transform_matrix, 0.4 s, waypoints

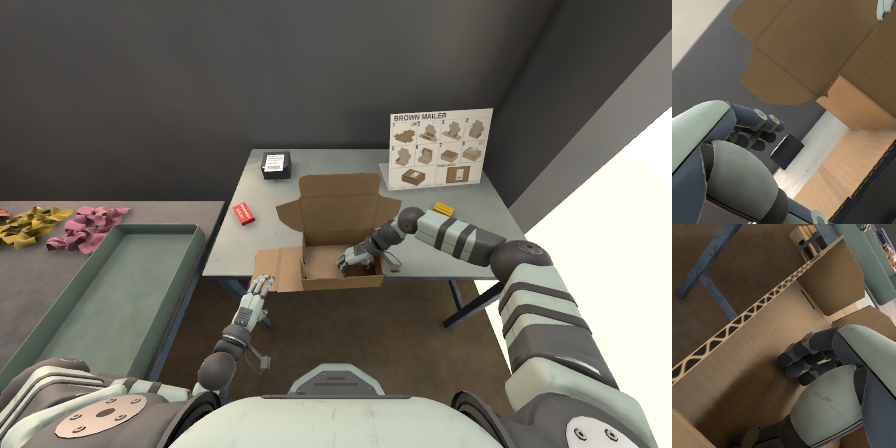R 462 -57 794, 1 1 -100, -10 100 1, 62, tips 14 -1 104, 18 75 105, 4 74 105, -11 77 102. L 353 193 843, 67 -15 -72, -70 19 -69, 81, tips 13 11 103, 18 -89 104, 3 -90 105, -11 -90 103. Base. Head 0 52. Camera 123 1 1465, 62 0 -79, 0 -100 0
right matrix: -0.995 -0.099 0.007 0.462 -0.099 0.995 0.008 -0.057 -0.007 0.008 -1.000 0.794; gripper: 0.062; thumb: 0.014 -0.001 0.104; index: 0.018 0.075 0.105; middle: 0.004 0.074 0.105; ring: -0.011 0.077 0.102
left matrix: -0.244 -0.698 0.674 0.353 -0.970 0.190 -0.155 0.193 -0.020 -0.691 -0.723 0.843; gripper: 0.081; thumb: 0.013 0.011 0.103; index: 0.018 -0.089 0.104; middle: 0.003 -0.090 0.105; ring: -0.011 -0.090 0.103
base: 0.000 0.000 0.000
head: 0.001 0.908

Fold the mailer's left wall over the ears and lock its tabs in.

right matrix: -0.995 -0.096 -0.005 0.459 -0.096 0.995 -0.001 -0.061 0.005 0.000 -1.000 0.779; gripper: 0.060; thumb: 0.013 0.003 0.105; index: 0.018 0.076 0.105; middle: 0.003 0.076 0.105
left matrix: -0.049 -0.695 0.717 0.325 -0.999 0.042 -0.027 0.196 -0.011 -0.717 -0.697 0.807; thumb: 0.013 0.011 0.104
